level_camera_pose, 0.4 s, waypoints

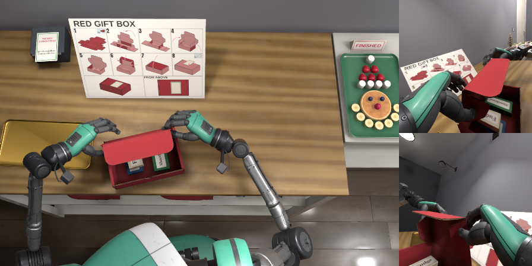R -88 1124 379, -90 43 7, -33 -78 52, 0, tips 21 42 123, 23 59 126, 6 50 122, -12 52 121, -27 54 109. L -262 1138 345, 58 81 12, -42 41 -81, 56, tips 15 -11 125, 21 -83 126, 4 -82 125, -12 -83 121, -28 -85 109. Base. Camera 2164, 0 95 31, 100 0 0
R478781345410543507467422552000t500500500i500500500m500500500r500500500l500500500 L435784336558581512458541419056t500500500i500500500m500500500r500500500l500500500 B500500500

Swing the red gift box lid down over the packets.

R479785341410543507466422553000t492517493i497483493m498493496 L436788331558581512459541419053t502497500m500500501
